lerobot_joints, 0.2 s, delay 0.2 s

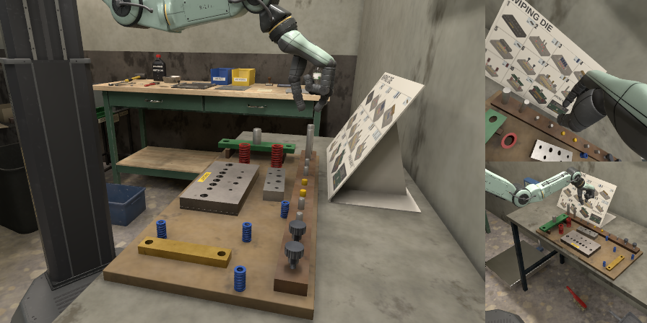R joints -26 41 57 5 -62 -9, 747 362 204, 0 -1 -100, 83 56 0, 8, tips 19 37 149, 21 75 150, 8 53 89, -13 48 80. Torso joints 839. Base. Camera 1210 -256 321, -71 63 -33, 66 75 2
{"j1.pos": -25.8, "j2.pos": 41.2, "j3.pos": 57.0, "j4.pos": 5.2, "j5.pos": -61.6, "j6.pos": -9.1, "grip.pos": 7, "thumb_x.pos": 19.4, "thumb_y.pos": 36.5, "thumb_z.pos": 148.7, "index_x.pos": 21.3, "index_y.pos": 75.3, "index_z.pos": 150.0, "middle_x.pos": 7.8, "middle_y.pos": 52.8, "middle_z.pos": 89.2, "ring_x.pos": -13.2, "ring_y.pos": 48.5, "ring_z.pos": 79.9, "t1.pos": 838.8, "forward.pos": 0.0, "left.pos": 0.0, "turn_left.pos": 0.0}

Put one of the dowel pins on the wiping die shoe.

{"j1.pos": -30.6, "j2.pos": 41.8, "j3.pos": 55.7, "j4.pos": 5.4, "j5.pos": -61.0, "j6.pos": -8.6, "grip.pos": 7, "thumb_x.pos": 19.3, "thumb_y.pos": 36.7, "thumb_z.pos": 148.0, "index_x.pos": 21.3, "index_y.pos": 76.1, "index_z.pos": 150.5, "middle_x.pos": 7.8, "middle_y.pos": 52.9, "middle_z.pos": 89.3, "ring_x.pos": -13.2, "ring_y.pos": 48.6, "ring_z.pos": 79.3, "t1.pos": 838.8, "forward.pos": 0.0, "left.pos": 0.0, "turn_left.pos": -4.0}
